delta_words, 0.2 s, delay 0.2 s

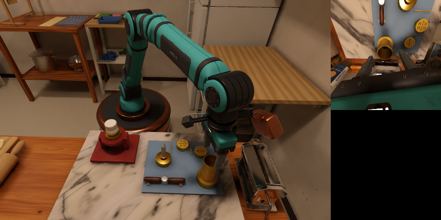R 144 454 344, 1 100 0, -22 0 98, 71. Camera 628, 0 64 77, 100 -1 0

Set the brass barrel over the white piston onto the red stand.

R right 5 down 2 near 2 ccw 2 tipleft 1
